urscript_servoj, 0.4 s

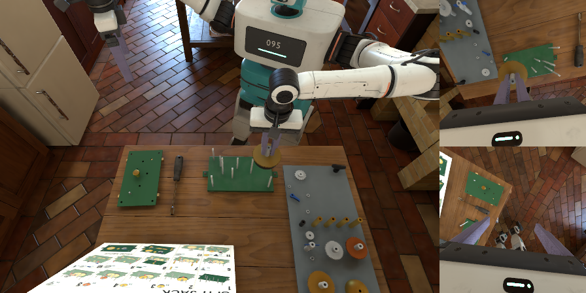R joints 147 47 -126 77 -57 107 -114, 450 -361 357, -1 0 -100, -68 -73 0, 128. L joints 121 32 -108 102 -65 84 89, 430 125 191, -1 0 -100, 40 -92 0, 15. Torso joints 373. Base. Camera 844 210 812, -47 -30 -83, -49 87 -3
servoj([2.5607, 0.8155, -2.2070, 1.3407, -0.9924, 1.8692, -1.9918]) # right
rq_move(0) # right
servoj([2.1074, 0.5535, -1.8864, 1.7841, -1.1283, 1.4711, 1.5447]) # left
rq_move(225) # left
set_torso([0.373])
set_base([0.000, 0.000, 0.0000])

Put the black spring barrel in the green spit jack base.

servoj([2.5617, 0.8162, -2.2065, 1.3423, -0.9915, 1.8691, -1.9906]) # right
servoj([2.0758, 0.4369, -1.8666, 1.7110, -1.1259, 1.4488, 1.5880]) # left
rq_move(254) # left
set_base([0.000, 0.000, 0.0001])
